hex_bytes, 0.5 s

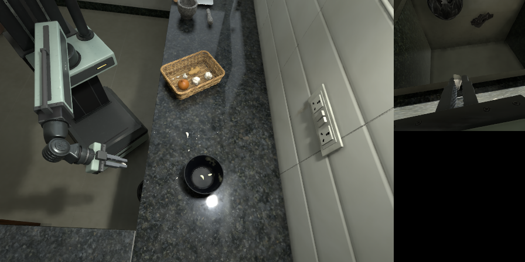R -231 876 279, 69 72 7, -11 0 99, 13. Camera 1716, 9 88 46, 100 -10 0

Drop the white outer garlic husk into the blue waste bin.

9C28009C07FF807801E3A
